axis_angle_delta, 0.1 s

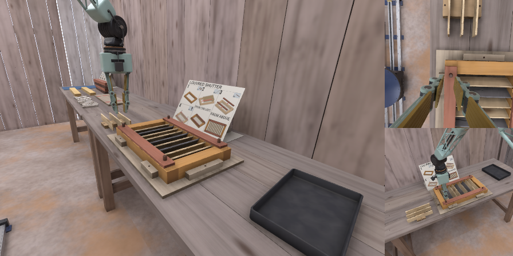R 806 334 157, -1 0 -100, 99 -11 -1, 28. Camera 526 -575 388, 58 74 -34, 79 -61 3

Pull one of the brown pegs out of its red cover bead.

position: 0.6 0.3 -0.4; rotation: -0.01 -0.09 1.00 5.5
